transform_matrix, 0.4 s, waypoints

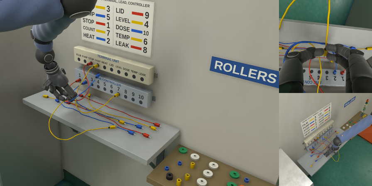R 774 -68 92, 37 8 -92, -20 98 0, 4, tips 0 -15 159, 15 9 161, -15 13 161. Base. Camera 161 -1106 697, 66 61 -43, 70 -72 5
matrix: -0.906 -0.198 0.374 0.774 -0.182 0.980 0.077 -0.068 -0.382 0.001 -0.924 0.092; gripper: 0.004; thumb: 0.000 -0.015 0.159; index: 0.015 0.009 0.161; middle: -0.015 0.013 0.161
base: 0.000 0.000 0.000

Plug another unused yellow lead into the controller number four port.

matrix: -0.907 -0.181 0.379 0.816 -0.165 0.983 0.075 -0.047 -0.386 0.005 -0.922 0.090; gripper: 0.000; thumb: 0.000 -0.003 0.153; index: 0.015 -0.001 0.156; middle: -0.015 0.002 0.156
base: 0.000 0.000 -0.001
